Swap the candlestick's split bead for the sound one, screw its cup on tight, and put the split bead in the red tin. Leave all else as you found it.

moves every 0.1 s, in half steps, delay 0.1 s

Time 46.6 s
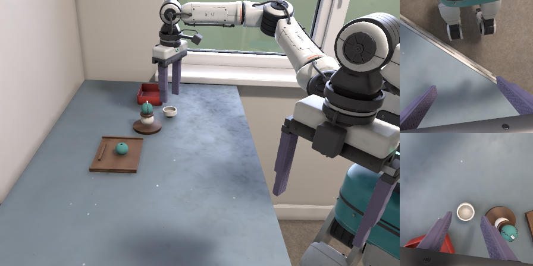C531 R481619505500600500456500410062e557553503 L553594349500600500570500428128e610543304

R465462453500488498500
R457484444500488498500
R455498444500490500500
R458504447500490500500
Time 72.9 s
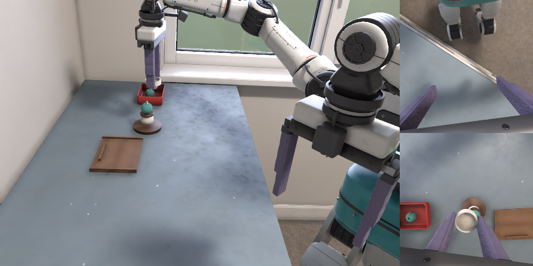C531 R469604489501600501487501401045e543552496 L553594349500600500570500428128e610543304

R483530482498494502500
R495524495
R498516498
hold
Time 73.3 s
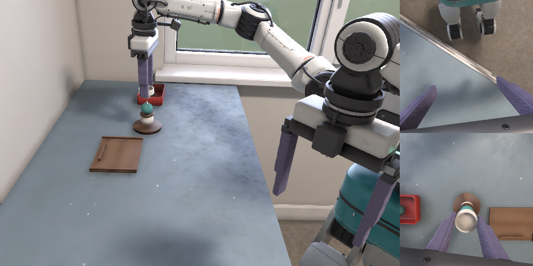C531 R466610485500600500491500400045e539554495 L553594349500600500570500428128e610543304

hold
hold
R502502500
R504506499
R502508498
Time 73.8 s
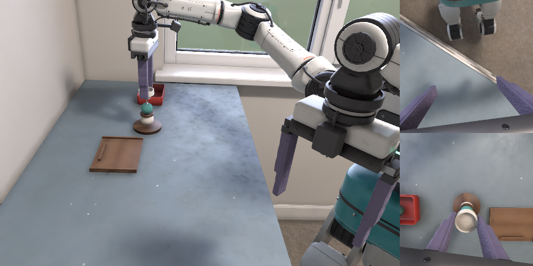C531 R466610485500600500491500400045e539555495 L553594349500600500570500428128e610543304

R500510498
R500510500
R500510500
R500508500
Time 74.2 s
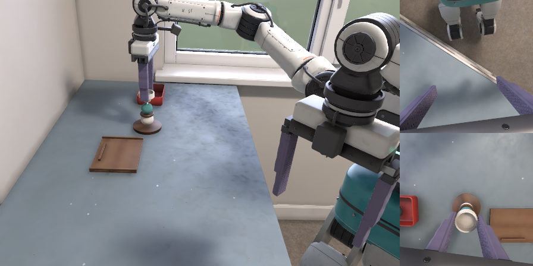C531 R466613485500600500491500400045e540555495 L553594349500600500570500428128e610543304

R500508500
R500508500
hold
hold
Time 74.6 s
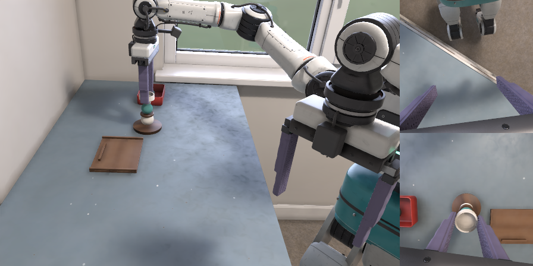C531 R466614485500600500491500400045e540555496 L553594349500600500570500428128e610543304

hold
R500504500500502500500
R500508500500504500500
R500510500500508498500
R500512500500512498500
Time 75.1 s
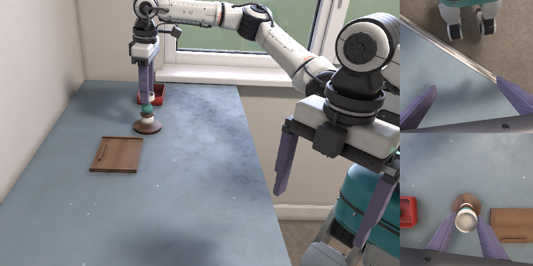C531 R466614485500600500489500401045e540555496 L553594349500600500570500428128e610543304

R500514500500524500500
R500514500500538500500
R500514500500556498500
R500514500500576498500
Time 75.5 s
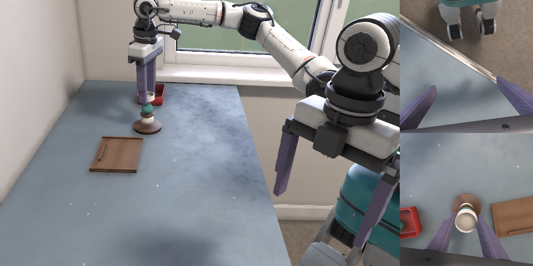C531 R466614485499600500466500406045e540554496 L553594349500600500570500428128e610543304

R500514500500588498500
R500514500498592498500
R500516500498592500500
R500514500500592500500
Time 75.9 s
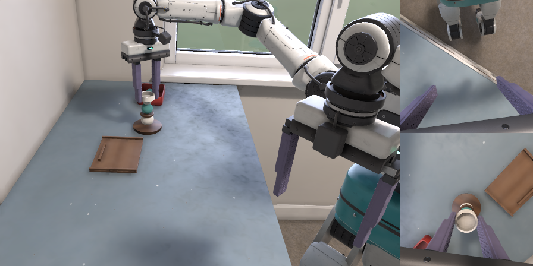C531 R466614485500600500415500447045e540552495 L553594349500600500570500428128e610543304

R500514500500592498500
R500514500498592498500
R500516500500592500500
R500516500500592500500
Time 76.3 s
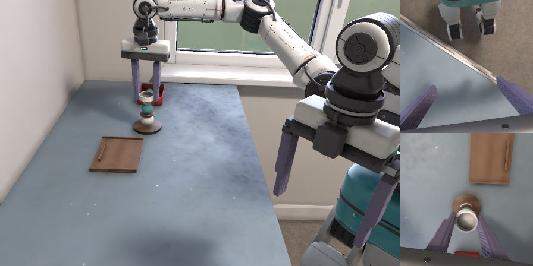C531 R466614485500600500401500515045e541549493 L553594349500600500570500428128e610543304

R500516500500590500500
R500516500500590500500
R500516500500592500500
R500516500500592500500
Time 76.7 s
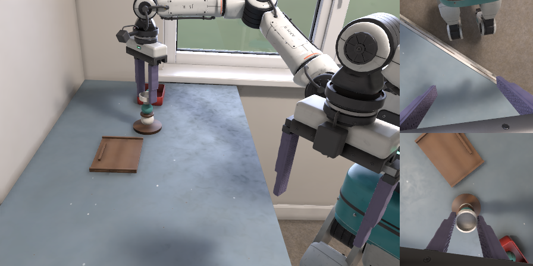C531 R466614485499600500434500575045e541545491 L553594349500600500570500428128e610543304

R500516500500592498500
R500516500500592498500
R500516500500592500500
R500518500500592500500
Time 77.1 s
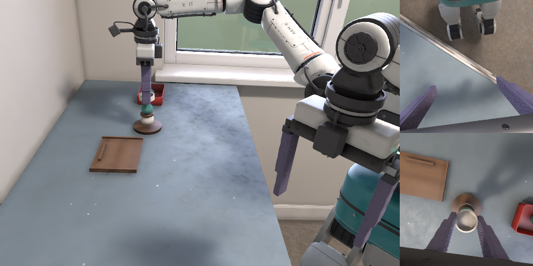C531 R466614485499600500498500600045e541541489 L553594349500600500570500428128e610543304

R500516500500592498500
R500518500500592498500
R500518500498592500500
R500518500498592500500
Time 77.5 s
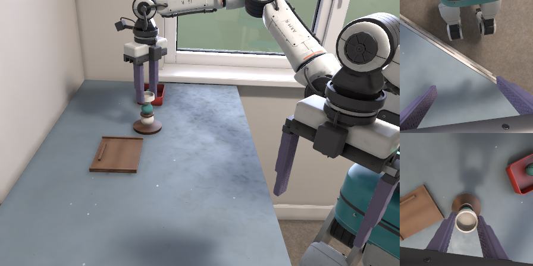C531 R466614485499600501563500577045e540536485 L553594349500600500570500428128e610543304

R500518500500592498500
R500516500500590498500
R500516500498590500500
R500516500498592500500
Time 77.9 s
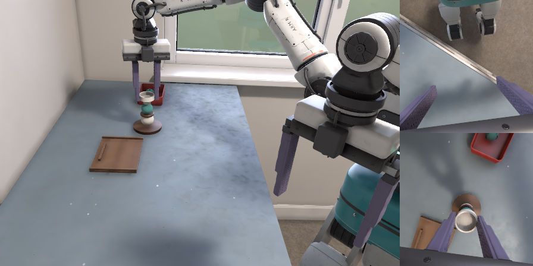C531 R466614485499600501598500519045e539532480 L553594349500600500570500428128e610543304

R500516500500592498500
R500516500500592500500
R500518500500592500500
R500518500500592500500
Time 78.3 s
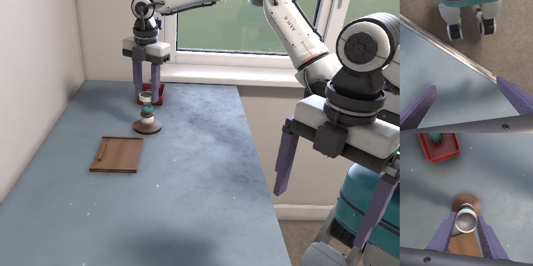C531 R466614485500600500587501451045e538528474 L553594349500600500570500428128e610543304

R500518500500592500500
R500518500500564500500
R500518500500526498500
hold
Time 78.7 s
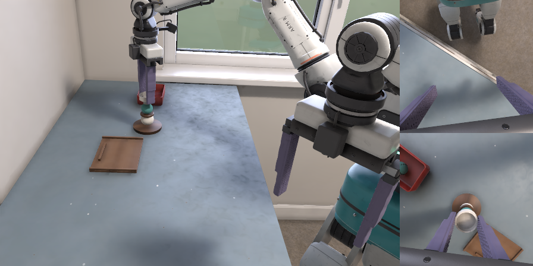C531 R466614485500600500549501413045e536525467 L553594349500600500570500428128e610543304

hold
R500514500500500500512
R500512500500496500500
R500508500500490498500
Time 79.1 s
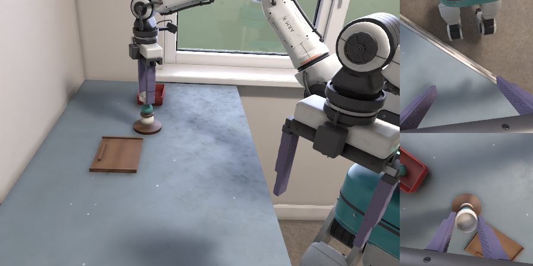C531 R466614485500600500549501413045e536525467 L553594349500600500570500428128e610543304

R500506500500478498500
R500502500500442500500
R500494498500408500500
R500496500500394500500
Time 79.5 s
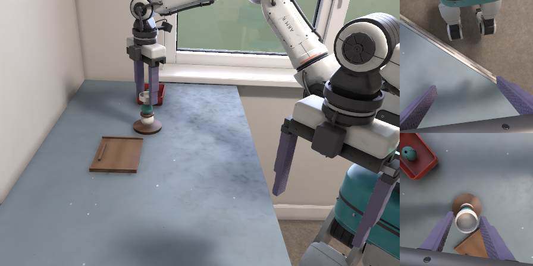C531 R466615485500600500575500433057e536526470 L552594349500600500570500428128e610543304

R498500500500390500500
R500500500500390500500
R500500500500390500500
R500500500500390500500
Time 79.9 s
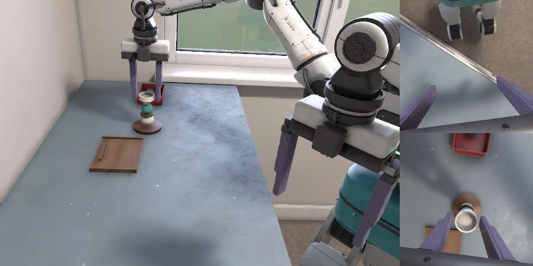C531 R466614485500600500599500512057e539530478 L553594349500600500570500428128e610543304

R500502500500392500500
R500500500500392500500
R500500500500390500500
R500502500500390500500
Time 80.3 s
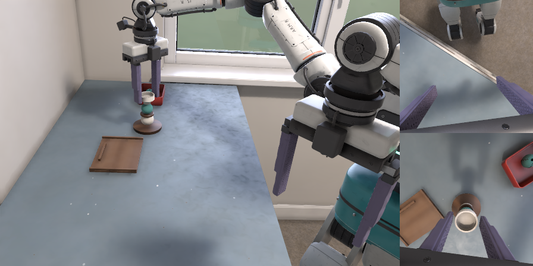C531 R466614485500600500565500576057e540535484 L553594349500600500570500428128e610543304

R500502500500392500500
R500500500500392500500
R500500500500390500500
R500500500500390500500
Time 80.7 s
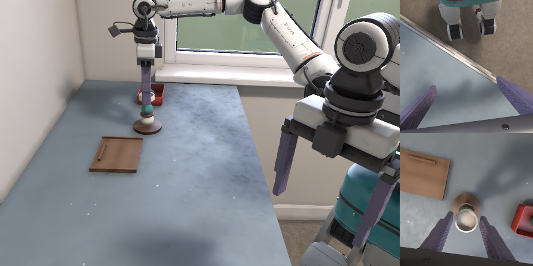C531 R466614485500600500476500597057e541541489 L553594349500600500570500428128e610543304

R500502500500390500500
R500500500500390500500
R500500500500392500500
R500500500500392500500
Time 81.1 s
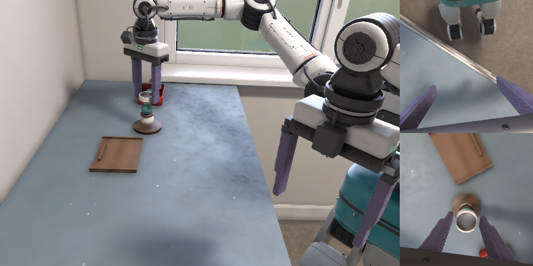C531 R466614485500600499411500546057e541546492 L553594349500600500570500428128e610543304

R500502500502390500500
R500500500502390500500
R500500500500390498500
R500502500500390498500
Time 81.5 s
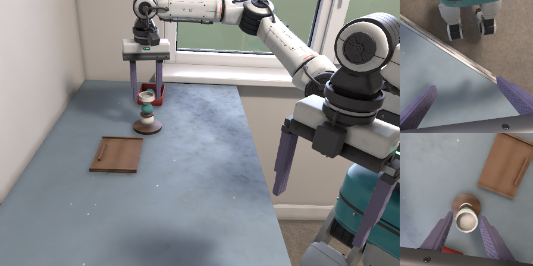C531 R466614485500600500407500464057e541550494 L553594349500600500570500428128e610543304

R500502500500392500500
R502500500500392500500
R500500500500398500500
R500500500500436500500
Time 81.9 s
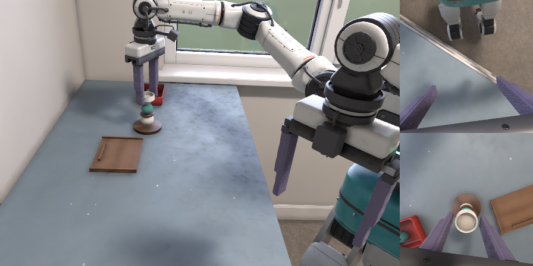C531 R466614485500600500465500406057e540554495 L553594349500600500570500428128e610543304

R500500500
R500500500502498500500
hold
R500500500500500500460
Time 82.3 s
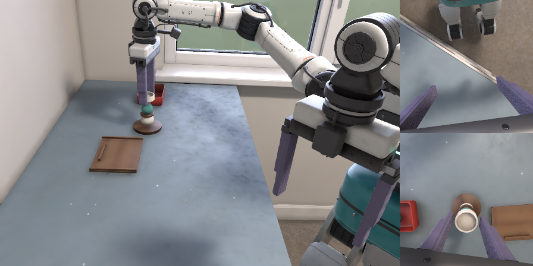C531 R466614485500600500483500402057e540555495 L553594349500600500570500428128e610543304

R500500500500502500460
R500500500500506500460
R500500500500508500500
R500500500500514500460
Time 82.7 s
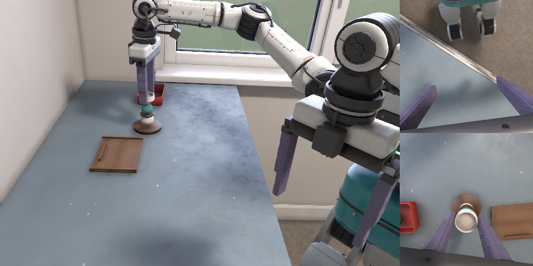C531 R466614485500600500480500402045e540555495 L553594349500600500570500428128e610543304

R500502500500528500490
R500508500500542500490
R500512500500564500490
R500514500500582500500
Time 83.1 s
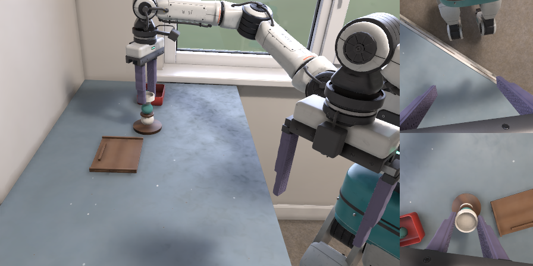C531 R466614485500600500455500411045e540554495 L553594349500600500570500428128e610543304

R500516500500588500500
R500516500500590500500
R500516500498592500500
R500516500498592500500
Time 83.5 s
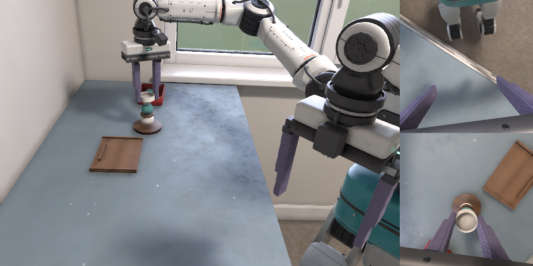C531 R466614485500600500409500459045e540551494 L553594349500600500570500428128e610543304

R498516500500590498500
R498516500500590498500
R500516500500590500500
R500516500500590500500
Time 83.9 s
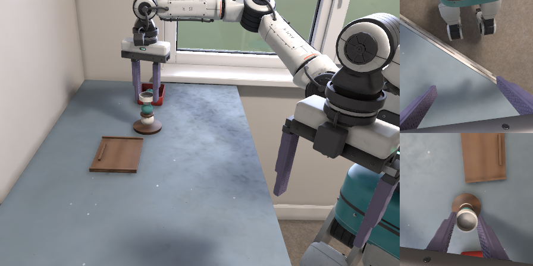C531 R466614485500600500404500528045e541548493 L553594349500600500570500428128e610543304

R500516500500592500500
R500516500500592500500
R498516500500590500500
R498516500500590500500
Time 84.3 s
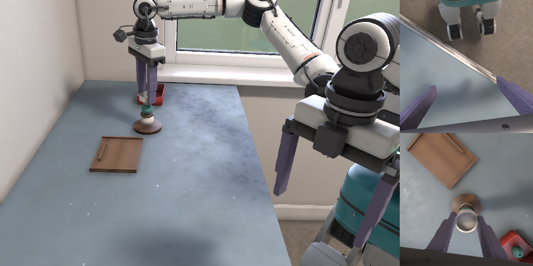C531 R466614485500600500438500578045e541544491 L553594349500600500570500428128e610543304

R498516500500592500500
R500516500500592500500
R500516500500590500500
R498518500500590500500
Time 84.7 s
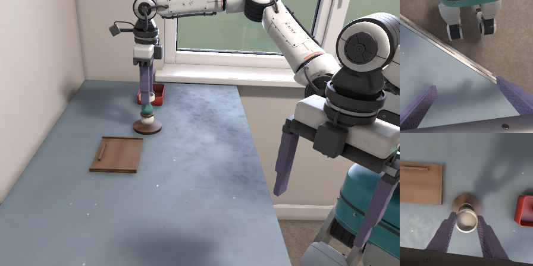C531 R466614485499600500512500599045e541540488 L553594349500600500570500428128e610543304

R498518500500590498500
R498518500500592498500
R500518500500592500500
R500518502498590500500
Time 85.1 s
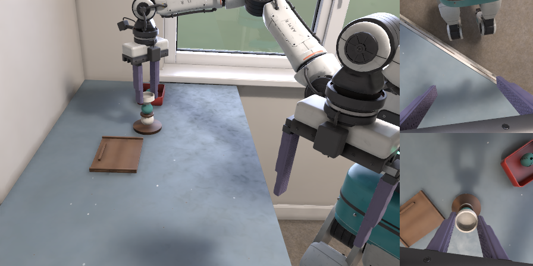C531 R466615485500600500567500574045e540535484 L553594349500600500570500428128e610543304

R500518500498590500500
R498518500500592500500
R498518500500592500500
R500518502498590500500
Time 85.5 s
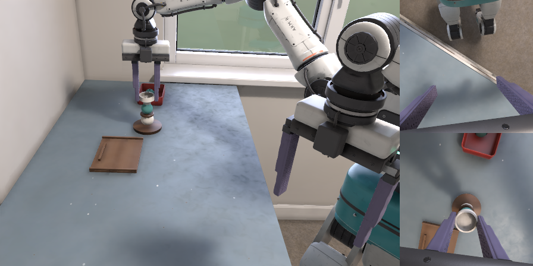C531 R466615485500600501600500505045e539531478 L553594349500600500570500428128e610543304

R500516502498590500500
R500518500500592500500
R500518500500592498500
R500518502500590498500
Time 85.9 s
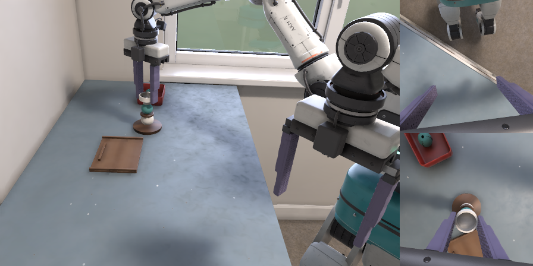C531 R466615485500600500580500440045e537527472 L553594349500600500570500428128e610543304

R500518500500590500500
R500518500500590498500
R500518500500560498500
R500518500500522498500
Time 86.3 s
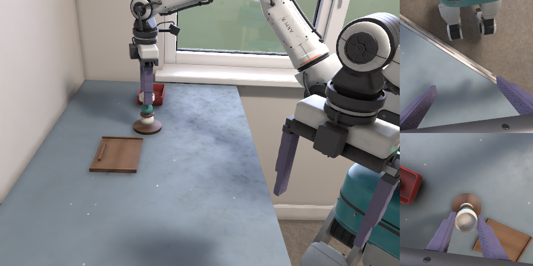C531 R466615485500600500526500403045e534524465 L553594349500600500570500428128e610543304

hold
hold
R500516500500498498512
R500512500500496498500
R500508500500490500500
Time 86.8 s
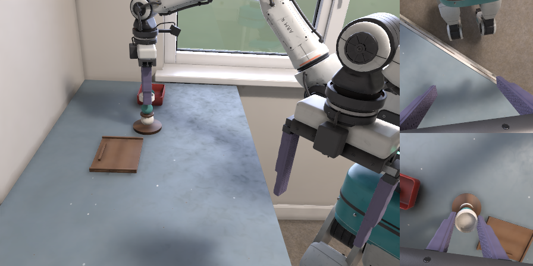C531 R466615485500600500522500402045e534524464 L553594349500600500570500428128e610543304

R500502502500478500500
R500492500500440500500
R500492500500404500500
R500498502500390500500
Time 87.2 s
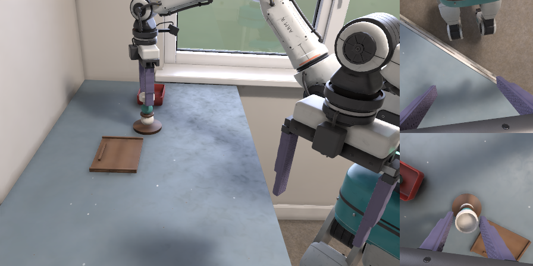C531 R466615485500600500545500411057e535525466 L553594349500600500570500428128e610543304

R500500500500388500500
R500500500500388500500
R500500500502388500500
R500500500502388500500
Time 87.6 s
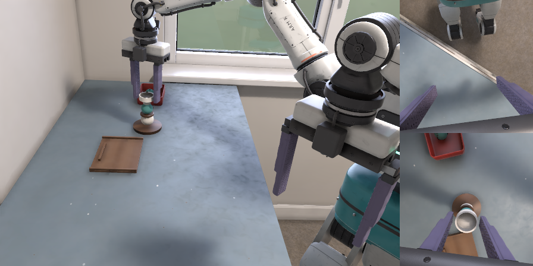C531 R466615485500600500597500476057e538528475 L553594349500600500570500428128e610543304

R500502500500386500500
R500502500500386500500
R500500500500388500500
R500500500500388500500
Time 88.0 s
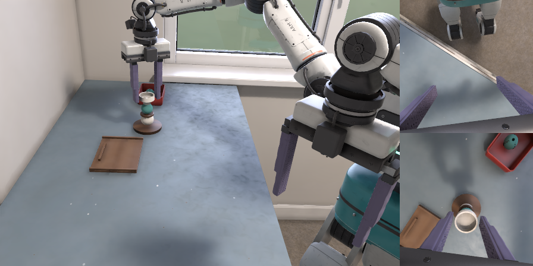C531 R466615485500600500580500559057e540534482 L553594349500600500570500428128e610543304

R500500500500388500500
R500502500500388500500
R500502500500388500500
R500500500502386500500
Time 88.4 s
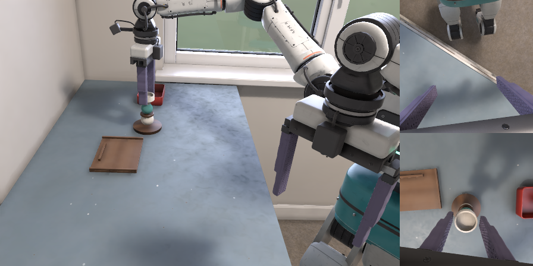C531 R466615485500600500506500600057e541539488 L553594349500600500570500428128e610543304

R500500500502386500500
R500502500500388498500
R500500500500388498500
R500500500500388500500
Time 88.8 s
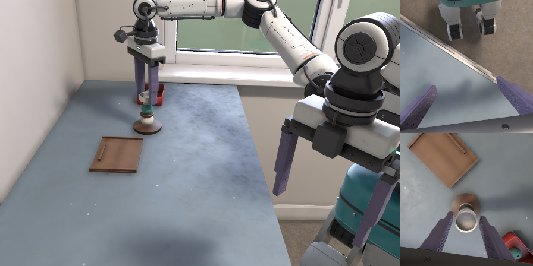C531 R466615485500600500427500569057e541545491 L553594349500600500570500428128e610543304

R500500500500388500500
R502502500500386500500
R500500500500386500500
R500500500502388500500
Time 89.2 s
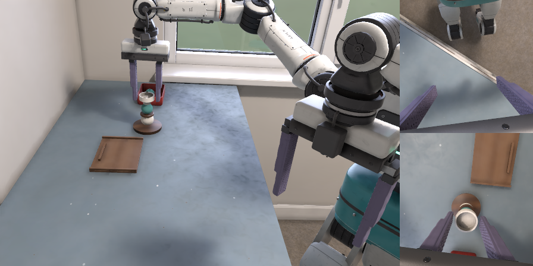C531 R466615485500600499401500488057e541550494 L553594349500600500570500428128e610543304

R500502500502388500500
R500500500500386498500
R500500500500394498500
R500500500500436500500
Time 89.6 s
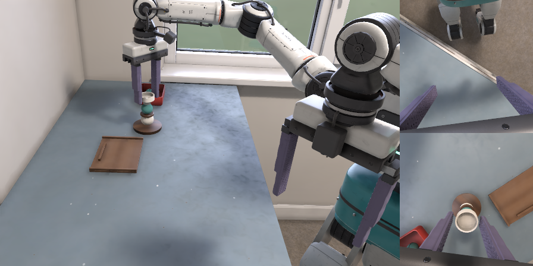C531 R466614485500600500445500416057e540553495 L553594349500600500570500428128e610543304

hold
R500500500500498500500
hold
R500500500500500500460
R500500500500502500460
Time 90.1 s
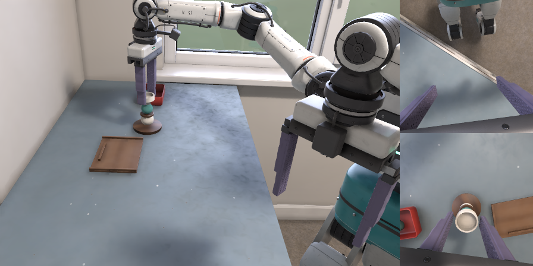C531 R466615485500600500471500404057e540554495 L553594349500600500570500428128e610543304

R500500498500504500460
R500500498500508500500
R500502500500514500490
R500506500500528500490
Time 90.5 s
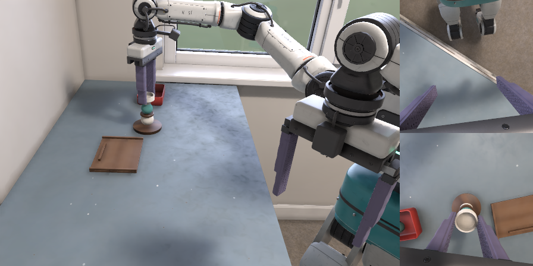C531 R466615485500600500469500405045e540554495 L553594349500600500570500428128e610543304

R500512500500542500490
R500516500500564500500
R500518500500582500500
R500518500500588498500
